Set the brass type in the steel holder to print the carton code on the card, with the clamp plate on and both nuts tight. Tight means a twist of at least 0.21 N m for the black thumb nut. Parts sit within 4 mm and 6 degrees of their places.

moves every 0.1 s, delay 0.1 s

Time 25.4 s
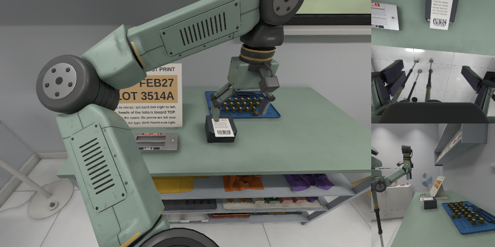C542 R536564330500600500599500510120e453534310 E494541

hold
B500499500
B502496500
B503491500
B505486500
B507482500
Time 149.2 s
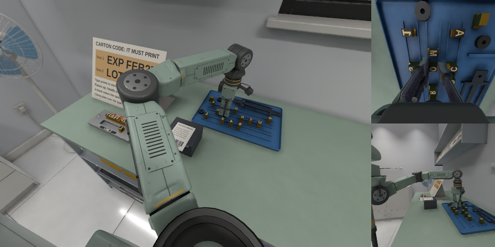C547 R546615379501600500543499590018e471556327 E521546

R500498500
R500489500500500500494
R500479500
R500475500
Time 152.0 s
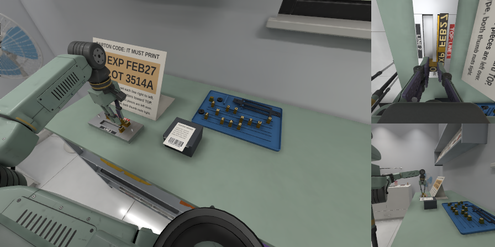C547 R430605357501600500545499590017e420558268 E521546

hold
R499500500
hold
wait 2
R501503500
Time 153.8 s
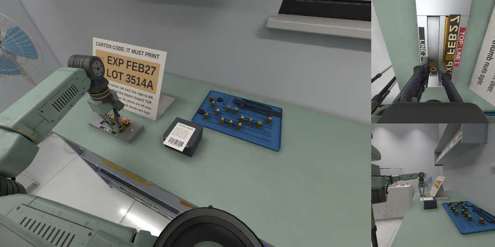C547 R428613355500600500545500590017e419562265 E521546

R503501501
hold
hold
hold
R501501501500501500510
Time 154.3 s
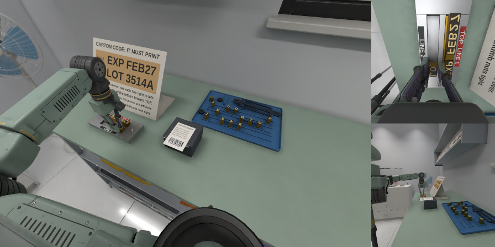C547 R428614355500600500545500590017e419562266 E521546

R501501501500500500506
hold
hold
R500498500
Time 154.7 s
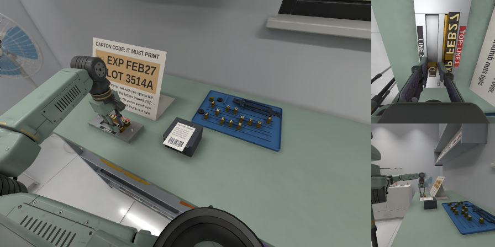C547 R428614355500600500545500589024e419562266 E521546

R500496500
R500488500
R500477500
R505470500
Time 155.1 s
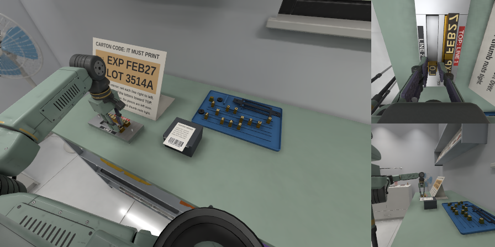C547 R429612355500600500545500590024e419561266 E521546

R513470501
R526474502
R541478504
R554484504
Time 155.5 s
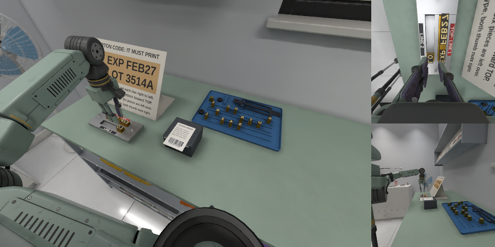C547 R434600356500600500545500590024e421555268 E521546

R563490505
R567495505500500499500
R569498506
R568499505
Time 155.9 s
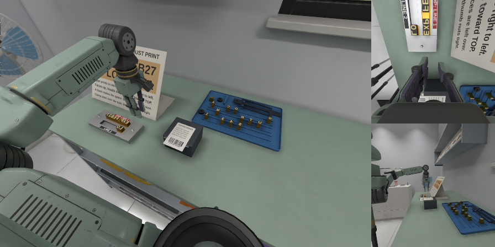C547 R458595358500600500545500590024e425550275 E521546

R567500505e519488531
R568500505
R567500506
R568500506
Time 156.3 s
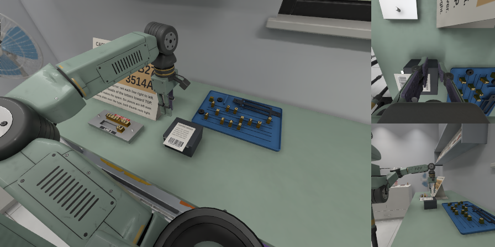C547 R487595360500600500544500590024e433546288 E521546

R568500506e531500540
R568501505e533508542
R567503505e537507540
R567507505
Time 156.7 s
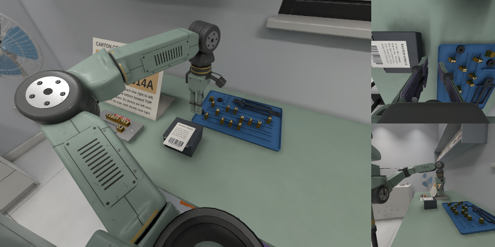C547 R515595362500600500544500590024e446545305 E521546

R567512505
R567517506
R569520506
R563521505
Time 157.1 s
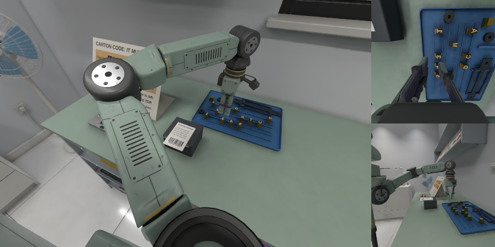C547 R544599364500600500544501590024e465546320 E521546

R556521504
R543518504
R529515503
R517510502501499499500
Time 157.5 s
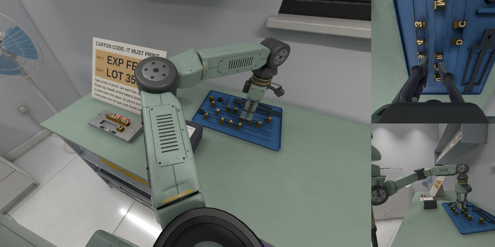C547 R567608366500600499545501590024e484550329 E521546

R507505501
R502502501
hold
hold
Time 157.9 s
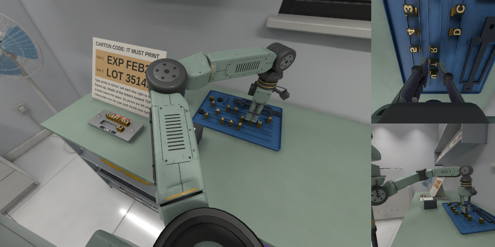C547 R572610366500600500544500590024e488551331 E521546

hold
R499505501
R499509502
R499511501
R500508500
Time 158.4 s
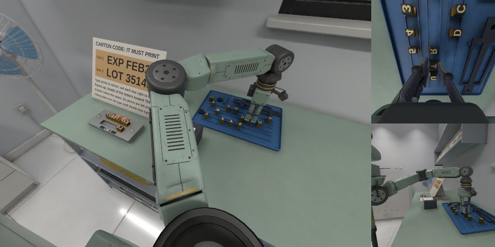C547 R571612367500600500544500590024e488552331 E521546

R500505500
R500503500500500500490
hold
hold
